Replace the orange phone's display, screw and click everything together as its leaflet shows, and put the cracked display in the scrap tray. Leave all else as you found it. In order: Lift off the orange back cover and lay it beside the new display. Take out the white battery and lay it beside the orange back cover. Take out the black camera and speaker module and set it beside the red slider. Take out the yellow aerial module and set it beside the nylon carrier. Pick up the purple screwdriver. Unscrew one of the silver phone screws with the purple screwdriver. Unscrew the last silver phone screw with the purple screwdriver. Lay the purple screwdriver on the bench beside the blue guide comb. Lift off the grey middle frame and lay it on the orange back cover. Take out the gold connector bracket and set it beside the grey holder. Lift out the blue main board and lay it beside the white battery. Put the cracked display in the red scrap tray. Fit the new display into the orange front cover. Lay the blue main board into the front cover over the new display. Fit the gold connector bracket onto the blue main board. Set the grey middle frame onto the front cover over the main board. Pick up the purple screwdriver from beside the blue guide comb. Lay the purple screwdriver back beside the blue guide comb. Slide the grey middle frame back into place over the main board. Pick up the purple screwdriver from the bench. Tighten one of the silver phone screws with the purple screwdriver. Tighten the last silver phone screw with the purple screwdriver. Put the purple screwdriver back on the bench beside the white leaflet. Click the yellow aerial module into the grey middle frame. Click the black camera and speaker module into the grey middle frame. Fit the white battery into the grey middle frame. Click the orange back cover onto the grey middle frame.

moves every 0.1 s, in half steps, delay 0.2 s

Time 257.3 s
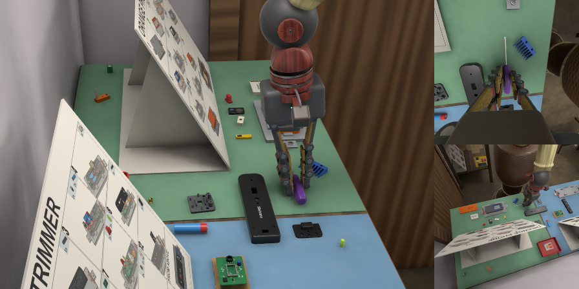C533 R535645459511599501599488510016e580483454

R530462571472446494500
R532478583468438490500
R534486590468434487500
R537486590469432485500
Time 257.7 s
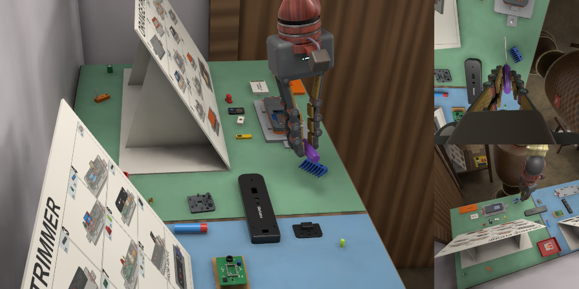C533 R540634469515598490592490538016e586478464

R539486590471430481500
R542484590475430477500
R541484591479430473500
R541484591482430470500
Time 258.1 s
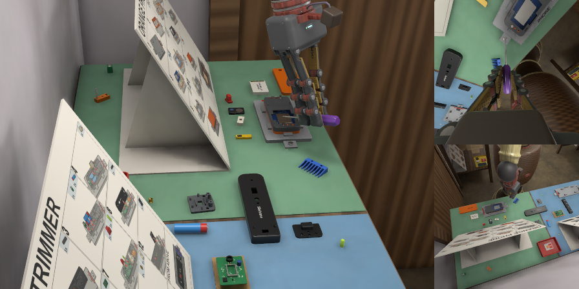C533 R547631488533592479563495578016e581484478

R539484593487430466500
R539488590489432466500
R534500578495440469500
R527514563498450474500
